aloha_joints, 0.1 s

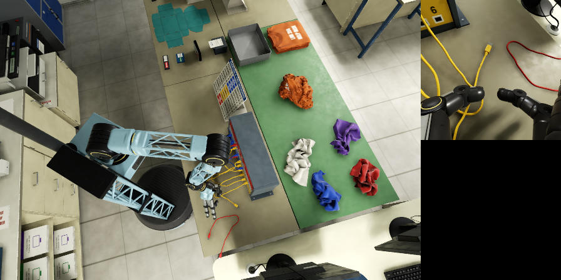R joints 67 84 -7 120 10 -59 96, 145 -517 53, -1 -62 -79, -98 -15 13, 21, tips 0 -23 158, 30 124 157, 0 21 160, -30 123 158. Torso joints 853. Camera -26 -639 1659, 30 22 -93, 48 -88 -5
[1.168, 1.458, -0.120, 2.103, 0.172, -1.035, 1.672, 0.14, 0.000, -0.023, 0.158, 0.030, 0.124, 0.157, 0.000, 0.021, 0.160, -0.030, 0.123, 0.158, 0.853]

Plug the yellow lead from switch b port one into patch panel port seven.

[1.167, 1.463, -0.149, 2.046, 0.132, -1.068, 1.647, 0.14, 0.000, -0.024, 0.158, 0.030, 0.125, 0.157, 0.000, 0.021, 0.159, -0.030, 0.125, 0.156, 0.853]
